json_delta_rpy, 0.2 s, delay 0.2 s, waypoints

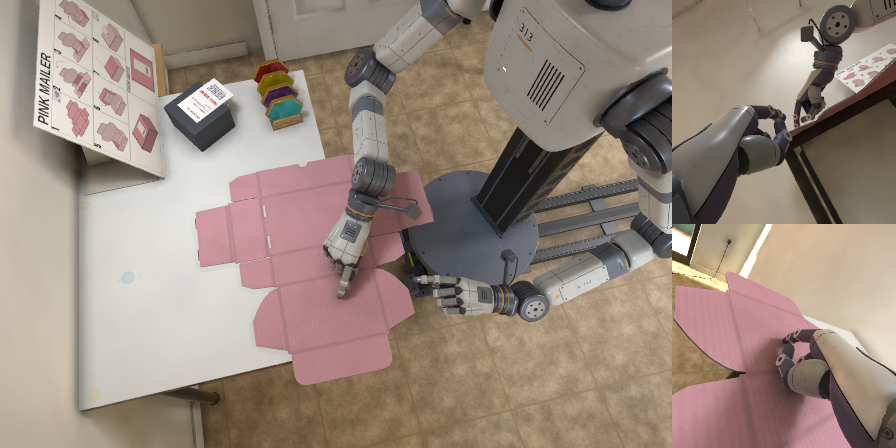R 561 73 794, 21 14 -97, 79 55 26, 0, tips 32 78 94, 29 110 121, 6 40 64, -10 38 59, -22 37 55. L 429 197 771, 76 -48 -44, -41 17 -90, 0, tips 33 -78 95, 29 -109 122, 5 -40 64, -10 -37 59, -22 -38 54. Camera 717 344 1761, -18 -36 -92, -87 49 -2

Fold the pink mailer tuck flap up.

{"right": {"position": {"x": -0.7, "y": -0.5, "z": -17.6}, "rotation": {"roll": -1.6, "pitch": 1.8, "yaw": -0.2}, "thumb": {"thumb_x": 0.5, "thumb_y": 1.2, "thumb_z": 0.7}, "index": {"index_x": 0.0, "index_y": 0.6, "index_z": -0.4}, "middle": {"middle_x": 0.0, "middle_y": -0.4, "middle_z": 0.6}, "ring": {"ring_x": -0.1, "ring_y": 0.1, "ring_z": 0.4}, "little": {"little_x": 0.5, "little_y": -0.9, "little_z": 0.6}}, "left": {"position": {"x": 56.7, "y": 95.4, "z": -42.7}, "rotation": {"roll": -1.3, "pitch": -1.8, "yaw": 12.6}, "thumb": {"thumb_x": 0.5, "thumb_y": 0.7, "thumb_z": 0.1}, "index": {"index_x": 0.0, "index_y": -0.1, "index_z": 0.1}, "middle": {"middle_x": 0.0, "middle_y": 0.0, "middle_z": -0.1}, "ring": {"ring_x": -0.1, "ring_y": 0.0, "ring_z": -0.1}, "little": {"little_x": 0.3, "little_y": 0.1, "little_z": -0.1}}}
